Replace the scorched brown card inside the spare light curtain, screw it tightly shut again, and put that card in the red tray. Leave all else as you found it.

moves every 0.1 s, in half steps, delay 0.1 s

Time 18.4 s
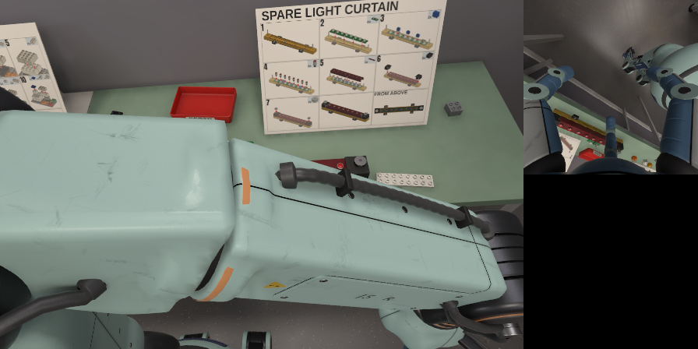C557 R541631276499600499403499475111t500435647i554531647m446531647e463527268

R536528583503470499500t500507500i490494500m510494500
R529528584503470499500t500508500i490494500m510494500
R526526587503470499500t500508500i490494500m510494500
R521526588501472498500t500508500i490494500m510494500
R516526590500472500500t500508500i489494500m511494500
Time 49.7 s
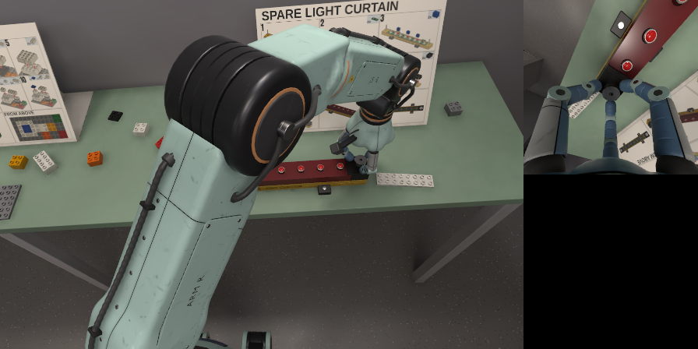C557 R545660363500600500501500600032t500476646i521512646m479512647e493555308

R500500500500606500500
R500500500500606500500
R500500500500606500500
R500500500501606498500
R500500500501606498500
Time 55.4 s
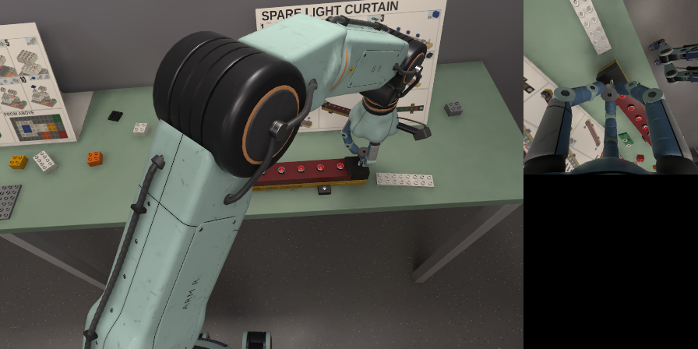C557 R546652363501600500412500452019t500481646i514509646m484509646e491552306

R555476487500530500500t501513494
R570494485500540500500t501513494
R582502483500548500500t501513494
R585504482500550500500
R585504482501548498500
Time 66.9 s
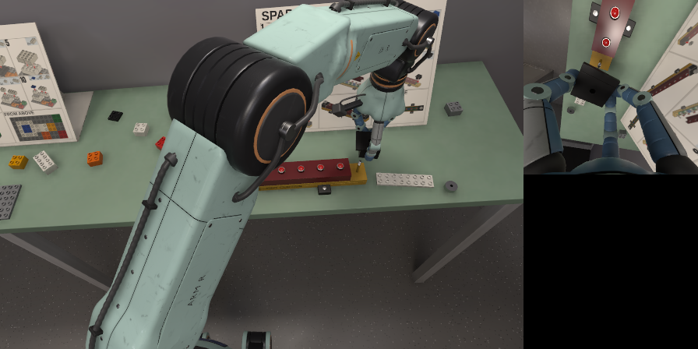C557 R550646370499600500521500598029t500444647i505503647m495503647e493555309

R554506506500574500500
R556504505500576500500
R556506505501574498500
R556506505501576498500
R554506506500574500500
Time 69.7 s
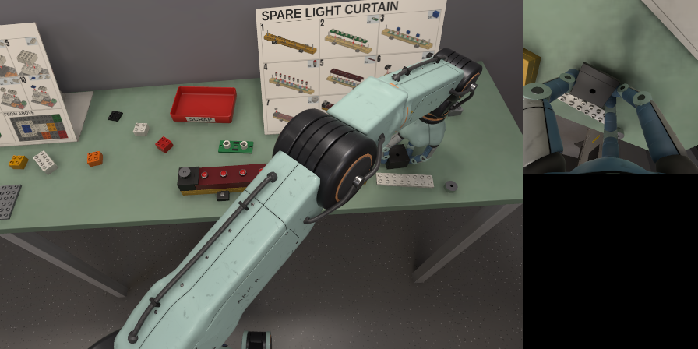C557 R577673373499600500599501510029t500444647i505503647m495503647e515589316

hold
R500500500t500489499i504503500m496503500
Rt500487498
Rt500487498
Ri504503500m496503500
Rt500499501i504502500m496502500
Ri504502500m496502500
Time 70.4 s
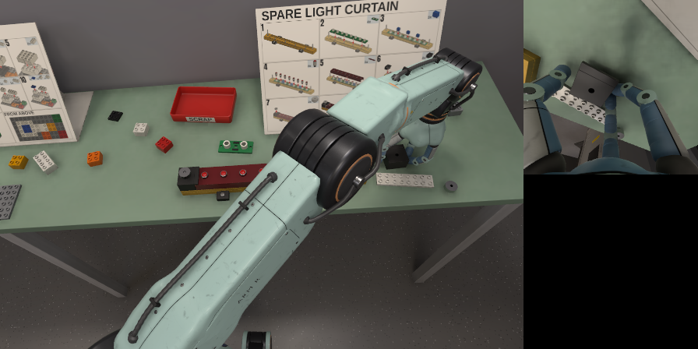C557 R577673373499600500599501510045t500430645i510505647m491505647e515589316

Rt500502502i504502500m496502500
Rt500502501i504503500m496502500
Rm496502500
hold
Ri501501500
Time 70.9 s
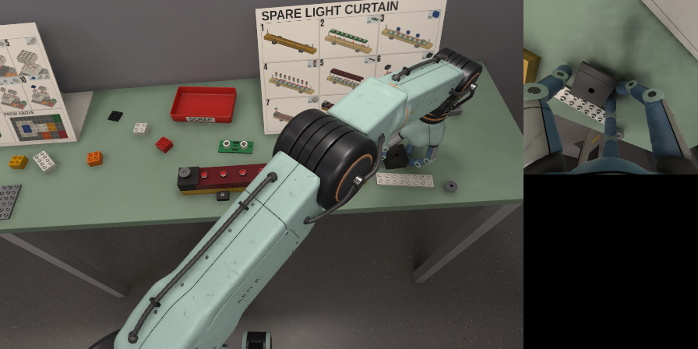C557 R577673373499600500599501510053t500432647i515509647m485508647e515589316

Ri501500500
R500498500t500502500
R500492500
R500482500t500501500
R500468500
R500460500
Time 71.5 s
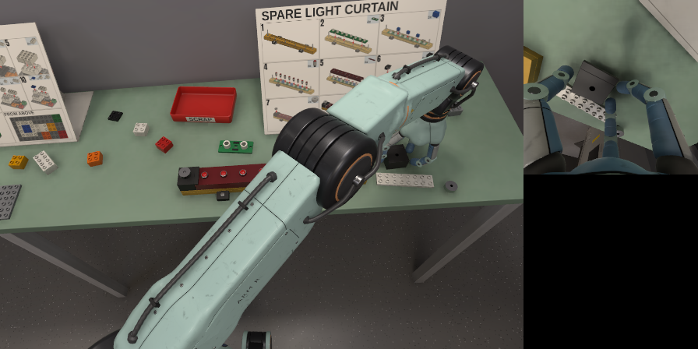C557 R577672373499600500599501510053t500434647i516509647m483509647e515588316

R500466500
R500478500
R500488500
hold
hold
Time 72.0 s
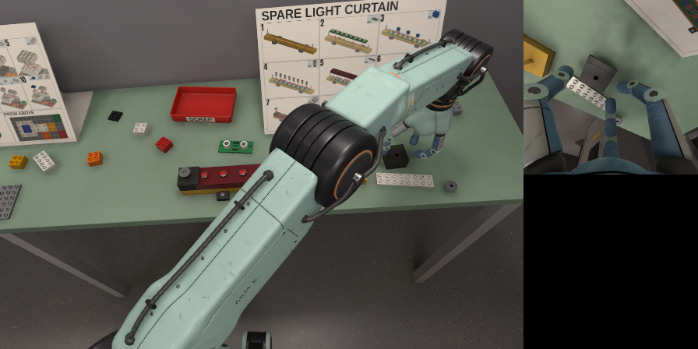C557 R577664373499600500599501510053t500434647i516509647m483509647e514585315

hold
R500486500t500519500i505503500m495503500
R500468500
R496446500t500516499
R487438499t500511499
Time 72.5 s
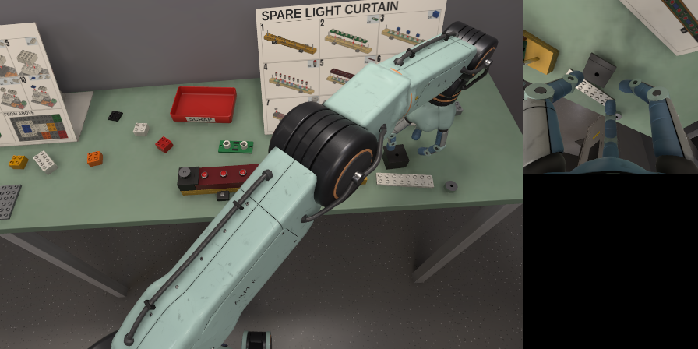C557 R577659373499600500599501510048t500451647i520512647m480511647e514584314

R458452497t500512500
R429474494t500512500
R407488489t500512500
R397500488t500512500
R393504488t500503499i494497498m506497498
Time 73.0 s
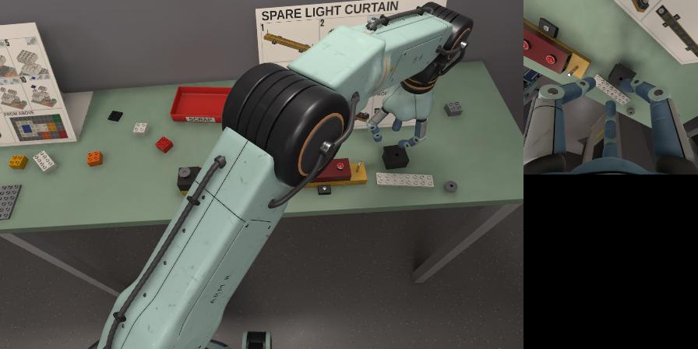C557 R560650371499600500599501510038t500469646i521512647m478512647e503566312

R392504490t500503500i500501500m500501500
R392504490t500506498i494496497m507496497
R395506489t500513496i487492493m513492493
R393506488500500500500t500501501i503501501m497502501
R393504488
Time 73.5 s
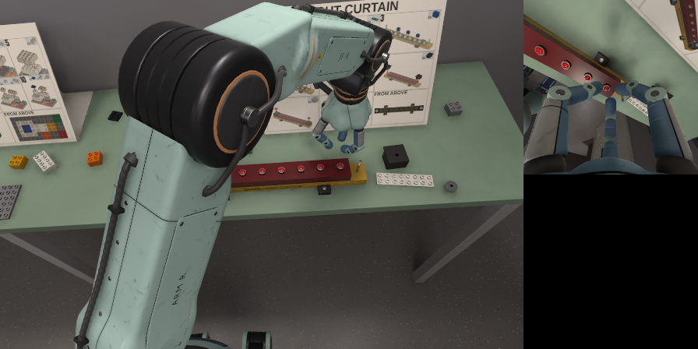C557 R530652368500600500600500510015t500481644i512507642m488507642e485550307

R392504490
R394504491
R395506489
R395506489i501501500m499500500
R394504491
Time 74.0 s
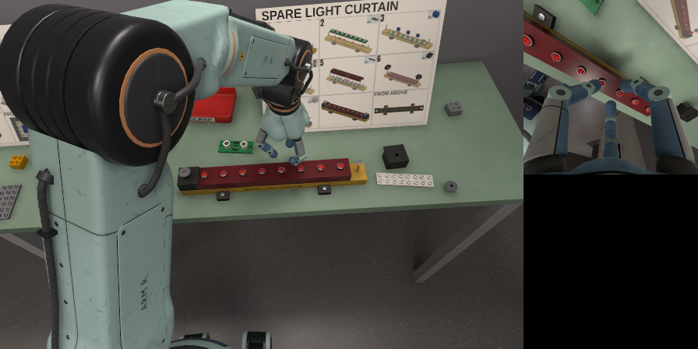C557 R500653365500600500599500510033t500475647i521512646m479513647e470541301

R395504489
R395504489
R396504491500502500500
R394506491
R395506489
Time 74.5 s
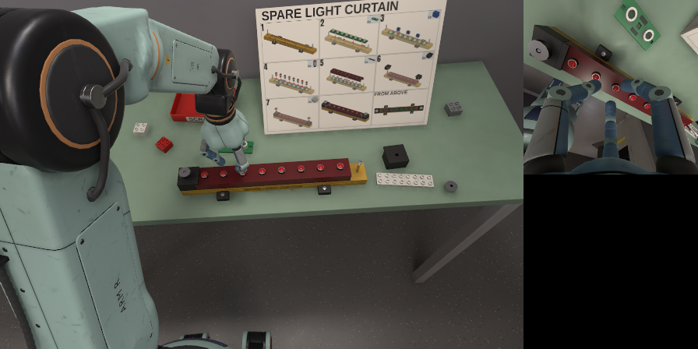C557 R471654362501600500600499509034t500475647i522513646m478512647e459536296

R399504488
R405504491
R429504494
R458502497
R481500499
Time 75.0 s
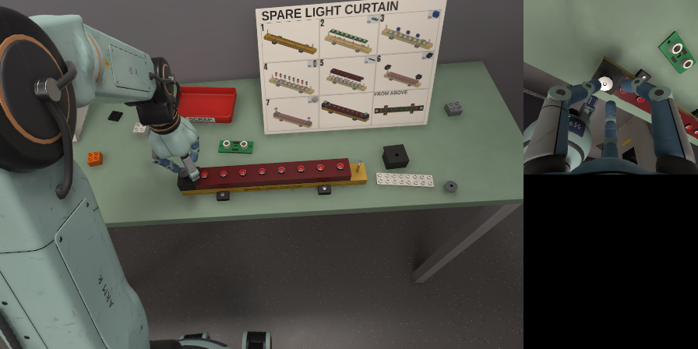C557 R447656359501600500600499509034t500475647i522513646m478512647e451535294

hold
hold
R500502500
hold
R500500500
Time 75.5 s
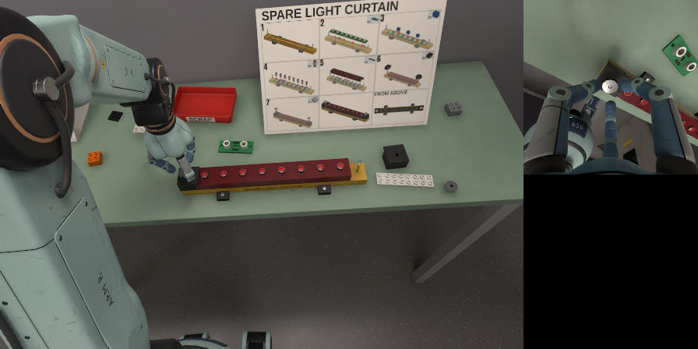C557 R445656359500600500600500509034t500475647i522513646m478512647e450535294

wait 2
R497510501500498500500
R497520501
R498524499
R500522500
R500514500
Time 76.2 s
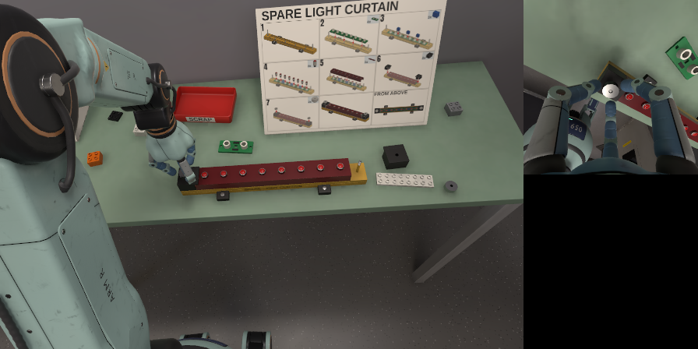C557 R445659359500600500599500510034t500475647i522513646m478512647e450536296

hold
hold
R500498500500498500500t500505500i496498500m504498500
R500498500500496500500
R500500500500494500500t500506500i496498500m504498500
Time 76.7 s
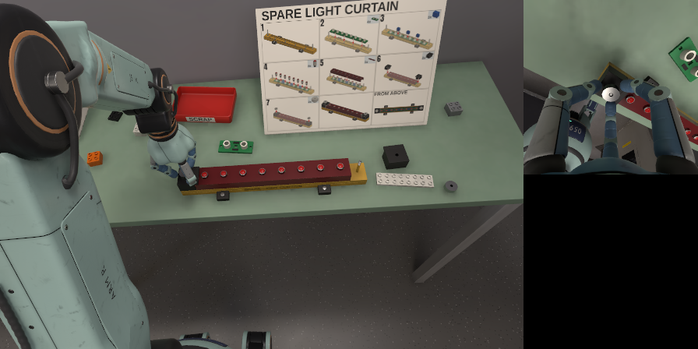C557 R445661359500600500599500511030t500478647i520512647m480512647e450536297

R500500500500494500500t500506500i496497500m504497500
R500500500500490500500t500501500i496497500m504497500
R502500501500482500500i496497500m501500500
R502500501500464500500t500506497i495497497m506497497
R500502500500442500500t500514494i488493493m514493493
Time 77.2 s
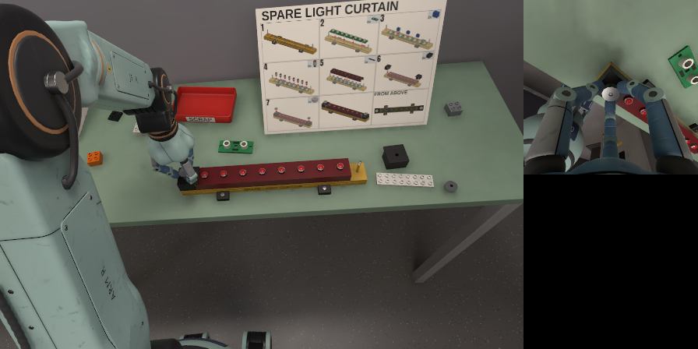C557 R445661359500600500597500524023t500480647i516509647m482509647e450536297

R500502500500418500500t500518491i483490489m520490488
R500500500500400500500t500514494i487491492m517493492
R500500500500394500500t500515493i485489491m518492490
R499498502500394500500t500516492i483488489m520491489
R501498503500392500500t500518491i481486487m522490487
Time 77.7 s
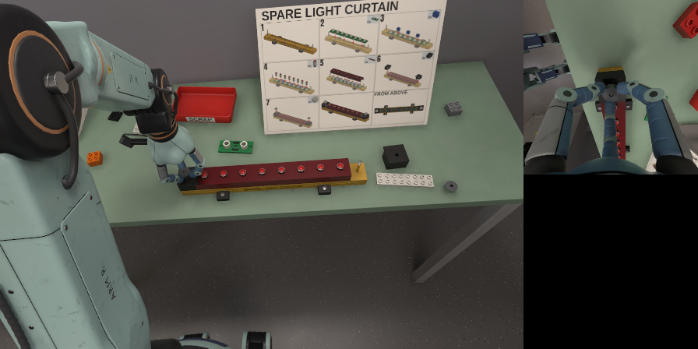C557 R445661359500600500545500589020t500483646i515510646m483508646e450536297

R499500502500394500500
R499500502500394500500
R499498502500394500500i481487488
R499498502500394500500
R499500502500394500500
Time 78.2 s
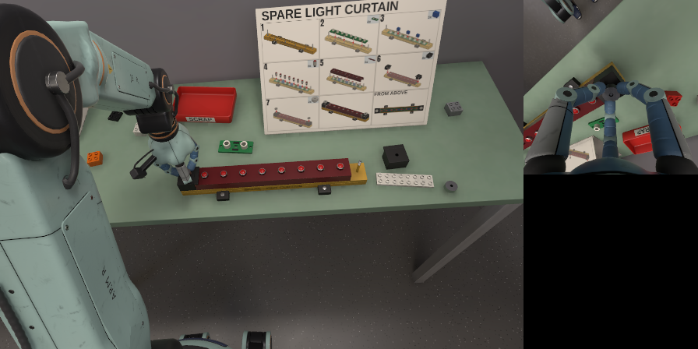C557 R445661359500600500449500586019t500483646i515509646m484508646e450536297

R500500500500392500500
R500498500500392500500
R498498499500394500500
R498500499500392500500i481486488m522491488
R500500500500394500500
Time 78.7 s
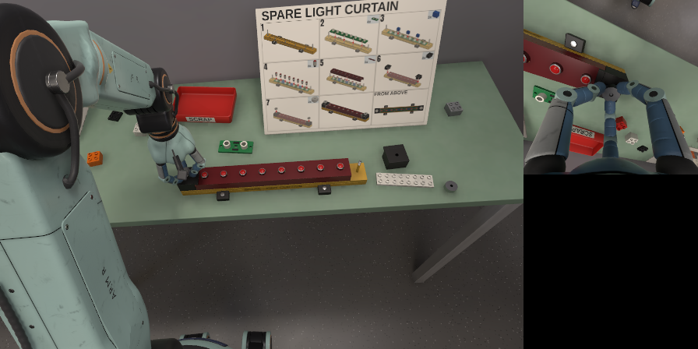C557 R445661359500600500400500501019t500483646i515509646m484508646e450536297

R498498499500392500500
R498500499500394500500
R500500500500392500500
R501498498500392500500
R501500498500402500500
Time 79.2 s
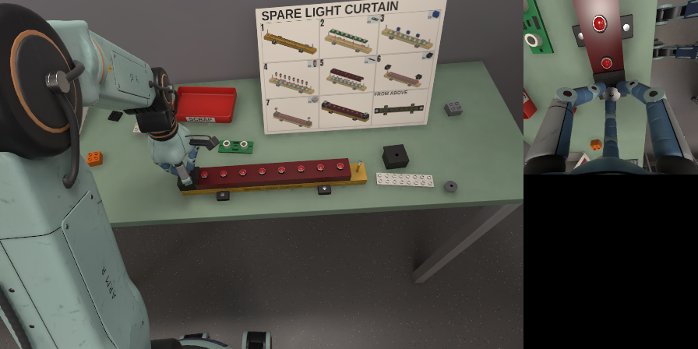C557 R445661359500600500448500414019t500483646i516509646m484509646e450536298

R501500498500440500500
R501498498500478500500
hold
hold
R501500498500504500500t500513494i485489491m517493492
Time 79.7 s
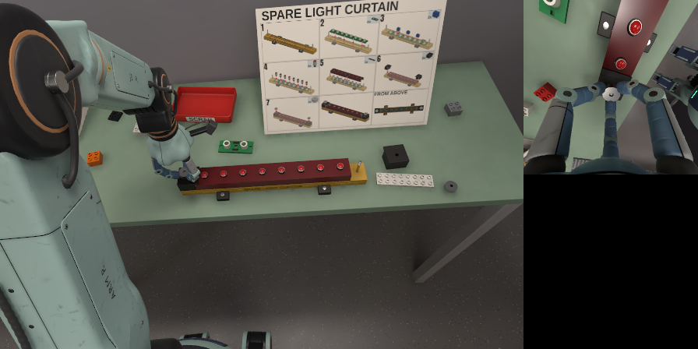C557 R445661359500600500483500401020t500483646i516509646m484509646e450536297

R501500498500506500500t500505498i495496497m506498497
R501500498500510500500t500499500i501501500m499500500
R501500498500518500500t500497500i502502500m497501500
R502500501500538500500t500496500i504503500m496502500
R502500501500558500500i503502500
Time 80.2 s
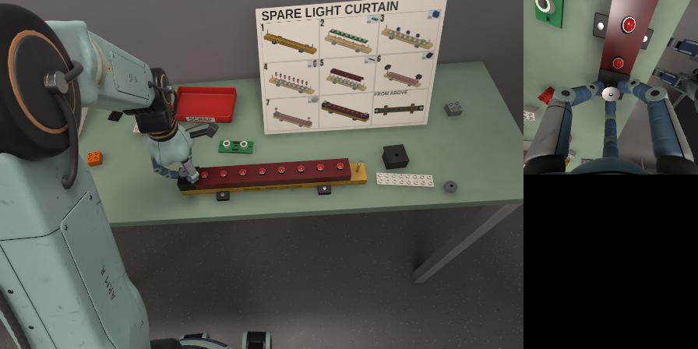C557 R445661359500600500472500404025t500480647i518510646m482510646e450536297

R500500500500582500500t500497500i502501500
R498500499500600500500
R500500500500608500500
R500500500500608500500
R500500500499610502500
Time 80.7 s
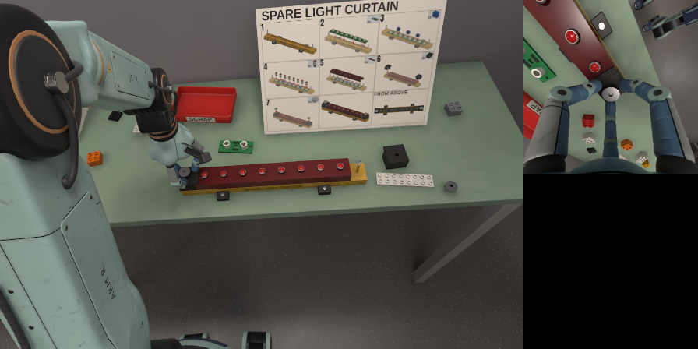C557 R445661359500600500408500460031t500476647i520512646m480511646e450536297

R500500500499610502500m499501500
R500500500500610500500
R500500500500610500500
R500500500500608500500
R500500500500608500500
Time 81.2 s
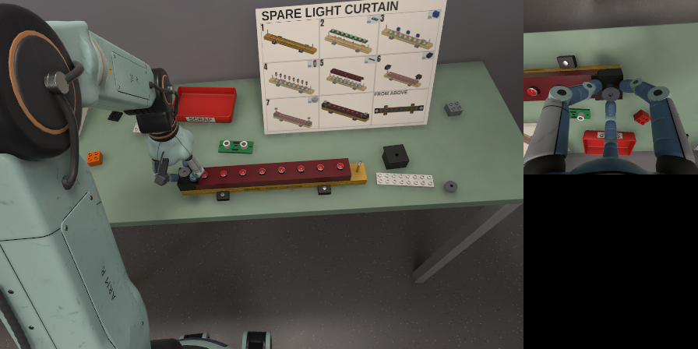C557 R445661359500600500420499560032t500476647i520512646m479512646e450536297

R500500500500608500500
R499500502500610500500
R499500502500608500500
R500500500500608500500
R500500500499612502500
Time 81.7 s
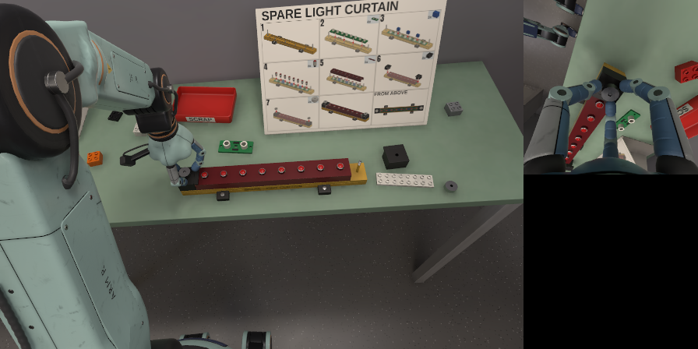C557 R445661359500600500510500599032t500476647i520512646m479512646e450536297

R500500500499610502500
R500500500500610500500
R500500500500610500500
R500498500500608500500
R500500500500610500500
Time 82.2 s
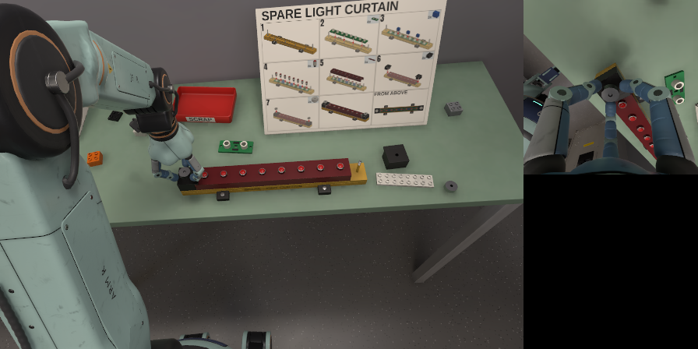C557 R445661359499600500591500541032t500476647i520512646m479512646e450536298

R500500500500610500500
R500500500498608499500
R500500500500610500500
R500500500500610500500
R501500498500608500500
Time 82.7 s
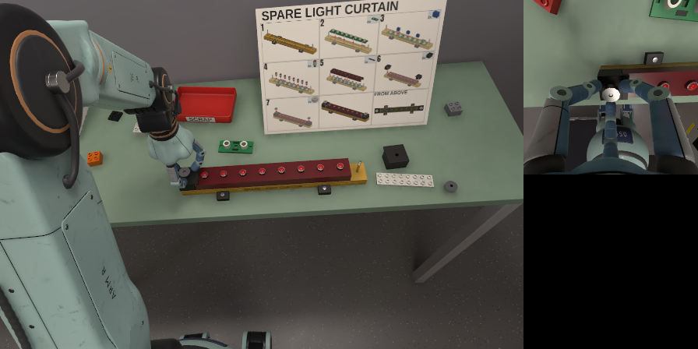C557 R445661359500600500581501441032t500476647i520512646m479512646e450536298

R500500500500602500500
R500500500500562500500
R500500500500520500500
hold
hold
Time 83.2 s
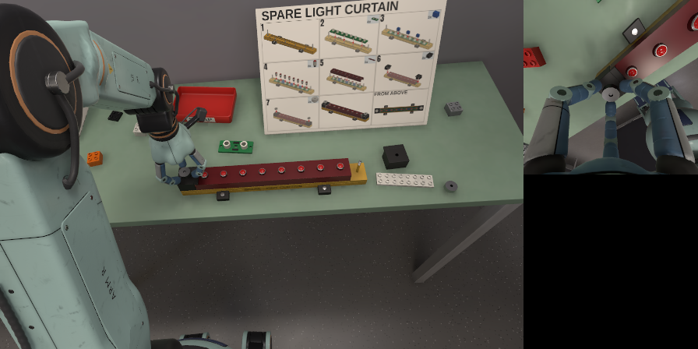C557 R445661359499600500534501406032t500476647i520512646m479512646e450536297

Rt500506499i496498500m504498500
R500500500500496500500
R500500500500494500500t500505500i496498500m504498500
R500500500500494500500t500499500i496498500m504498500
R500500500498490499500i498499500m504498500
R500500500500482500500t500504498i496498498m504498498
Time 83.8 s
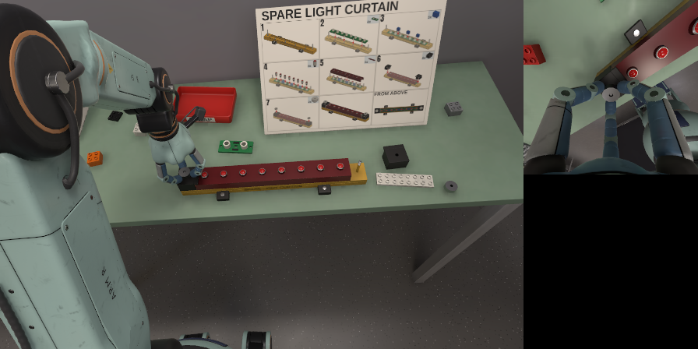C557 R445661359499600500538500408024t500480647i517510647m483510647e450536297

R500500500500464500500t500512496i488493494m512493494
R500500500500442500500t500514494i485491491m515492491
R500500500500418500500t500512495
R500500500500400500500t500512494i485489491m517493491
R500498500500392500500t500514494i484488490m519493490
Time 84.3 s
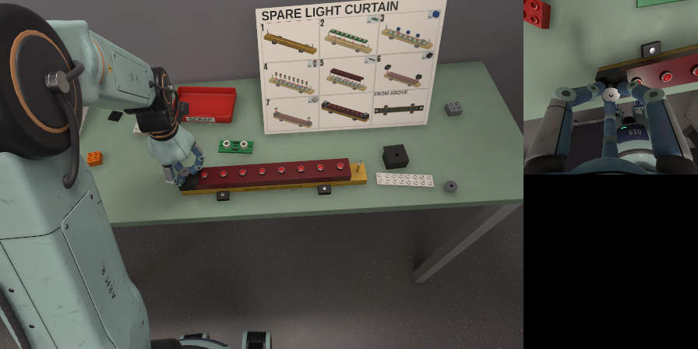C557 R445661359500600500581500441020t500482646i515510646m483508646e450536298

R500498500500392500500t500515493i482487489m521492489
R500498500500392500500t500516492i481486488m522492488
R500498500500390500500
R502498501500392500500
R502498501500390500500
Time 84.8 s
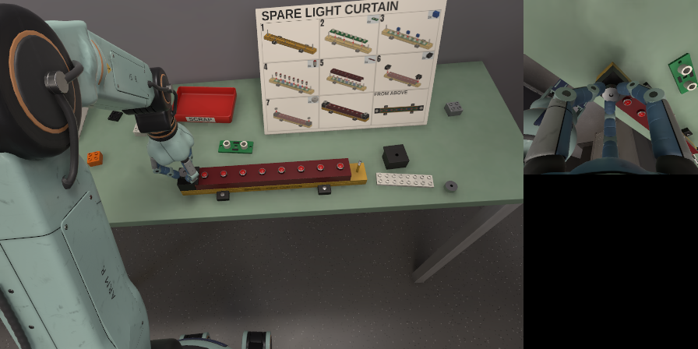C557 R445661359500600500592500539020t500483646i515510646m483508646e450536298

R502498501499392502500
R500498500499390502500
R499500502502390501500
R499500502502390501500
R499498502500390500500m522493488
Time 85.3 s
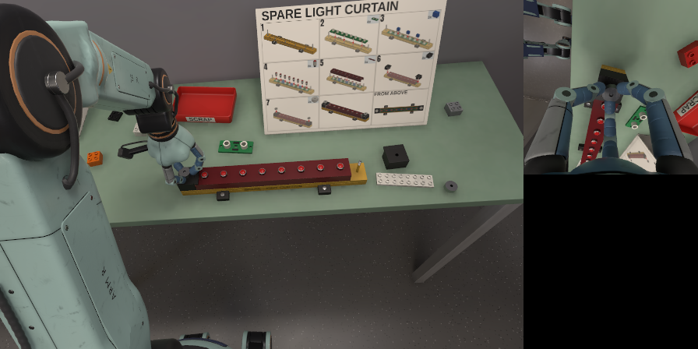C557 R445661359500600500513500599020t500483646i515510646m484508646e450536297

R499498502500390500500
R499500502500390500500
R499500502500394500500
R499498502500392500500
R497498501502390501500
